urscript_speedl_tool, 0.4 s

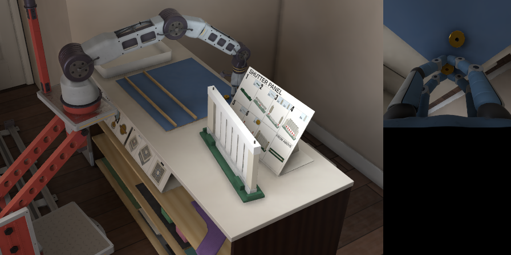R 216 1376 2152, -1 100 0, 19 1 98, 0, tips 19 -5 146, 18 6 147, -18 6 146, -18 -6 146. Base. Camera 1404, 0 58 81, 100 0 0

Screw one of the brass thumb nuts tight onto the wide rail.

speedl(in_tool([0.030, -0.055, -0.140, 0.00, 0.00, -0.29]), a=5)
rq_move(255)
set_thumb([0.000, 0.000, 0.000])
set_index([0.000, 0.000, 0.000])
set_middle([0.000, 0.000, 0.000])
set_ring([0.000, 0.000, 0.000])
set_base([0.000, 0.000, 0.000])
